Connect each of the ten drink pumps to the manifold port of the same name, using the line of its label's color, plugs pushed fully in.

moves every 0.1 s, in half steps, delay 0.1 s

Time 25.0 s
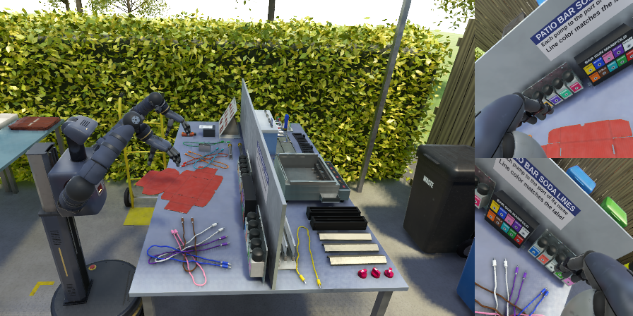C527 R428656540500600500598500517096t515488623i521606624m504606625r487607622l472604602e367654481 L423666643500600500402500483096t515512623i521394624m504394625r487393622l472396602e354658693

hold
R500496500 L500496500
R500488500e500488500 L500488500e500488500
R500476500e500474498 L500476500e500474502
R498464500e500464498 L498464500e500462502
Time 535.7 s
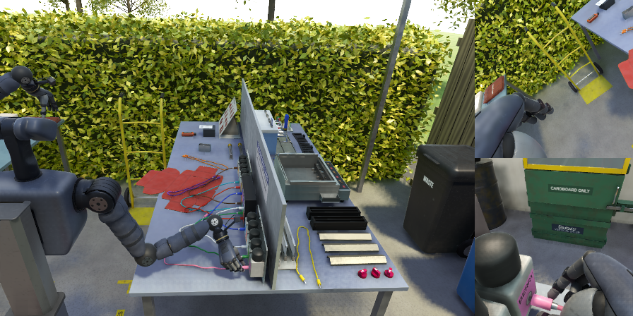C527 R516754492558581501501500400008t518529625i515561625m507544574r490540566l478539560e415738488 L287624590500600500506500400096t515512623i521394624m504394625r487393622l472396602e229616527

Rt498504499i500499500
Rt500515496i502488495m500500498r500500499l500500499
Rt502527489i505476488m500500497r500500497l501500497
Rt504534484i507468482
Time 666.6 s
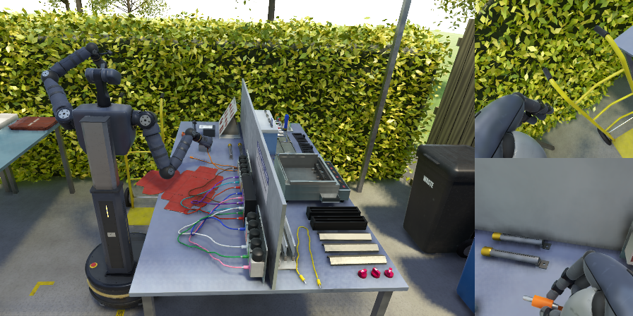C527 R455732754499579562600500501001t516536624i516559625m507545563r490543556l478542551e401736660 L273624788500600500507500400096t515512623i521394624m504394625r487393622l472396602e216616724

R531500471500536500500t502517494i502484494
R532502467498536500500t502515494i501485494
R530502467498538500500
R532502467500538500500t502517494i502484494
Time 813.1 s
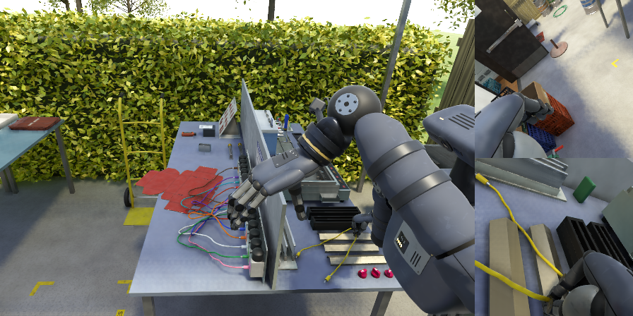C527 R660755555494600493417499555000t514544625i516553626m507544565r491540558l479540552e649696481 L518583358500600500600500507096t515512623i521394624m504394625r487393622l472396602e582574301

R464432506506518503500m500501498r499501499l500501499
R460430507505518505500
R460428507505518505500r499501499l500501499
R460428509505518505500r500502499e456508494
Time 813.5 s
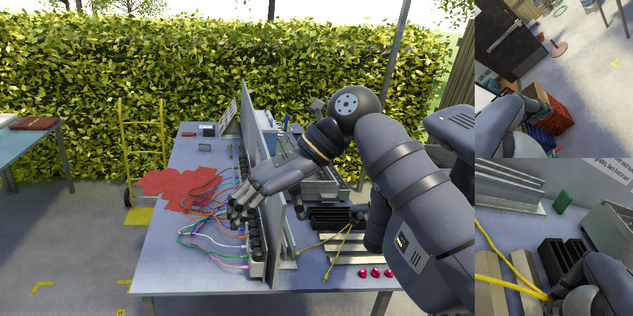C527 R652740556490600498425494566000t514544625i516553626m507545563r490541557l479541551e640699476 L518583358500600500600500507096t515512623i521394624m504394625r487393622l472396602e582574300

R460428507507518505500l500501500e454506498
R462430508507518505500e458504499
R464434508507516507500e461502501
R466436510507516507500e464500506
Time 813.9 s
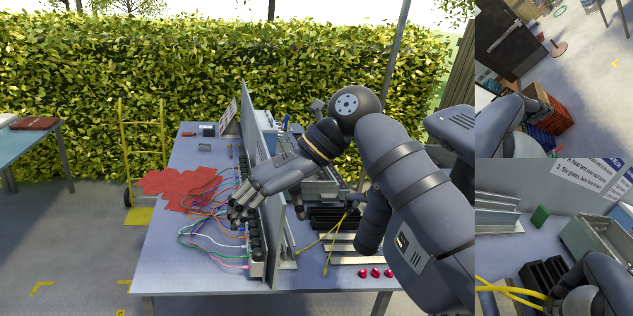C527 R643724558487599505435487575000t514544625i516553626m507545563r490543556l478542551e631700475 L518583358500600500600500507096t515512623i521394624m504394625r487393622l472396602e582574301

R470438511509516508500e464498506
R474442512511514508500e468496509
R476444512511512506500e470496511
R478448512509512506500
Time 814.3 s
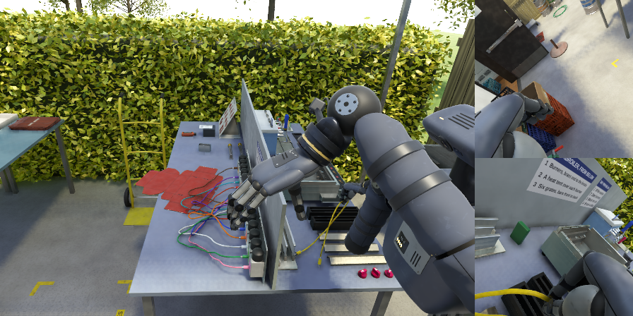C527 R636710561482597514445478581000t514544625i516552626m507545563r490543556l478542551e623700476 L518583358500600500600500507096t515512623i521394624m504394625r487393622l472396602e582574301

R480454511507510507500
R489472506505506505500
hold
hold
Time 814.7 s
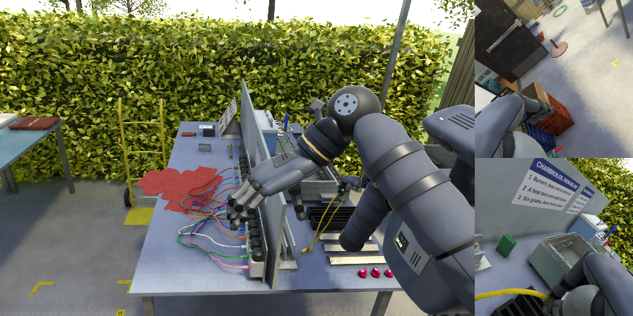C527 R632702563480596520451472583000t514544625i516553626m507545563r490543556l478542551e618699478 L518583358500600500600500507096t515512623i521394624m504394625r487393622l472396602e582574301

hold
R500500500
hold
hold
